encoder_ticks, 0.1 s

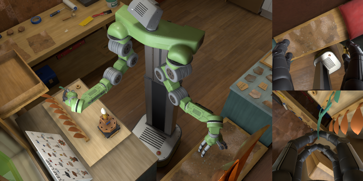R joints 4 -21 90 33 -9 -141 6, 425 -433 280, -29 -83 -48, 78 9 -62, 0, tips 19 -5 146, 18 9 146, -18 4 146, -18 -6 145. L joints 65 -43 87 71 132 131 -153, 237 534 189, 8 19 -98, 77 -64 -6, 126, tips 18 74 147, 18 -74 147, -18 -74 147, -18 74 147. Torso joints 818. Base. Camera 911 535 1540, -48 -37 -80, -55 83 -6
2093,1814,3075,2421,1947,446,2112,0,19,-5,146,18,9,146,-18,4,146,-18,-6,145,2790,1560,3040,2861,3554,3538,307,126,18,74,147,18,-74,147,-18,-74,147,-18,74,147,818,0,0,2048

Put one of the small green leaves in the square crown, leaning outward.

1994,1764,3117,2459,1937,423,2106,0,18,16,134,18,-22,127,-18,-25,126,-18,22,127,2791,1560,3040,2861,3554,3539,306,126,18,74,147,18,-74,147,-18,-74,147,-18,74,147,818,0,0,2048
